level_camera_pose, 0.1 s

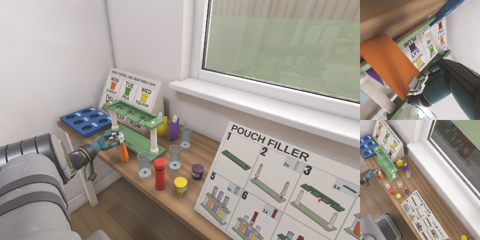R -216 418 566, 91 -11 39, -39 0 92, 27, tips 13 12 104, 13 66 105, 6 37 62. Base. Camera 532, 2 51 86, 100 -4 0
R446605392591489539461500592027t500500500i500500500m500500500 B500500500

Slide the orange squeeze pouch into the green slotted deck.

R444602391591490539461500592027
